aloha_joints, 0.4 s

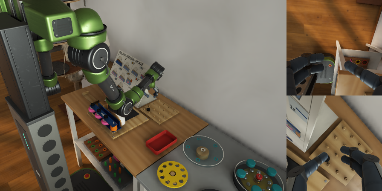R joints -10 21 87 32 -111 61, 606 -80 116, 33 2 -94, 67 -71 21, 28, tips 0 -23 146, 12 22 147, -12 22 146. L joints 82 2 106 41 -101 104, 204 601 81, 0 0 -100, 100 -7 0, 38, tips 0 28 129, 12 -27 131, -12 -27 130. Torso joints 669. Base. Camera -333 -907 960, 60 57 -56, 71 -71 3
[1.440, 0.033, 1.844, 0.717, -1.765, 1.819, 0.31, 0.000, 0.028, 0.129, 0.012, -0.027, 0.131, -0.012, -0.027, 0.130, -0.168, 0.362, 1.520, 0.564, -1.934, 1.057, 0.22, 0.000, -0.023, 0.146, 0.012, 0.022, 0.147, -0.012, 0.022, 0.146, 0.669, 0.000, 0.000, 0.000]

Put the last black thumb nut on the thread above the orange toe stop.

[1.439, 0.033, 1.844, 0.716, -1.765, 1.819, 0.31, 0.000, 0.028, 0.129, 0.012, -0.027, 0.131, -0.012, -0.027, 0.130, -0.185, 0.358, 1.462, 0.101, -2.005, 0.111, 0.22, 0.000, -0.022, 0.146, 0.012, 0.022, 0.147, -0.012, 0.022, 0.146, 0.669, 0.000, 0.000, 0.000]
